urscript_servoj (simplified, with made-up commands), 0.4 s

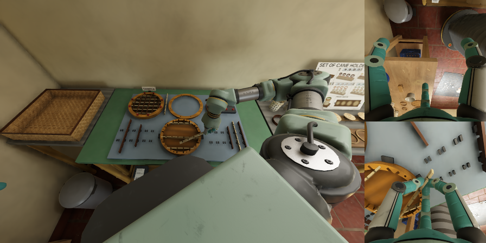R joints 71 73 -97 130 -139 89 39, 333 -347 74, 3 -2 -100, -100 9 -3, 1, tips 0 -10 147, 5 5 146, -6 5 145. L joints 114 77 -96 120 -123 129 -93, 358 401 317, 0 0 -100, 0 -100 0, 142, tips 0 82 147, 71 -41 147, -71 -41 147. Torso joints 417. Base. Head -30 53. Camera 88 -38 644, 52 -31 -80, -51 -86 0
right: servoj([1.2371, 1.2799, -1.6872, 2.2694, -2.4320, 1.5524, 0.6840])
right: rq_move(253)
right: set_thumb([0.000, -0.010, 0.147])
right: set_index([0.005, 0.005, 0.146])
right: set_middle([-0.006, 0.005, 0.145])
left: servoj([1.9971, 1.3491, -1.6675, 2.0899, -2.1422, 2.2594, -1.6206])
left: rq_move(0)
left: set_thumb([0.000, 0.082, 0.147])
left: set_index([0.071, -0.041, 0.147])
left: set_middle([-0.071, -0.041, 0.147])
set_torso([0.417])
set_base([0.000, 0.000, 0.0000])
set_head([-0.5311, 0.9188])

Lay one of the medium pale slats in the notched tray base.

right: servoj([1.1367, 1.0138, -1.6142, 2.3845, -2.6378, 1.7747, 1.3942])
right: rq_move(252)
right: set_thumb([0.000, 0.006, 0.139])
right: set_index([-0.008, -0.007, 0.136])
right: set_middle([0.008, -0.005, 0.135])
left: servoj([1.9980, 1.3505, -1.6668, 2.0925, -2.1418, 2.2601, -1.6197])
set_base([0.000, 0.000, 0.0005])
